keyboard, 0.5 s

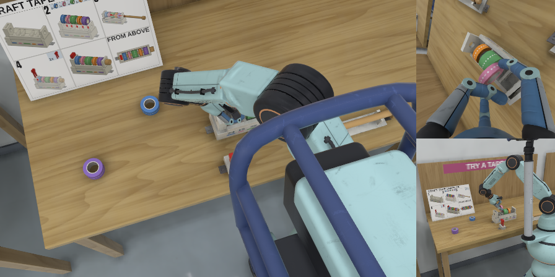R 93 1050 487, 65 74 20, -70 68 -23, 51, tips 0 28 103, 34 15 149, -32 14 149. Base. Camera 1189, 1 94 34, 100 -1 0

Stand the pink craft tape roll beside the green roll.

> f33 x15
